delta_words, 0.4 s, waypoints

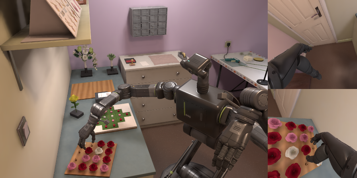R -301 892 949, -4 100 3, -68 -1 -74, 52, tips 15 13 125, 24 80 125, 7 80 125, -10 40 66, -21 39 59. L 302 554 521, 0 100 0, 74 0 67, 96, tips 15 12 123, 21 -106 124, 4 -106 125, -13 -107 122, -28 -104 102. Base. Camera 973, -1 48 88, 100 3 0

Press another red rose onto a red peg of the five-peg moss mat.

R left 3 down 21 near 6 tipaway 1 close 1t500501500i500499500m500500500r500500500l500500500 L right 0 B500500500
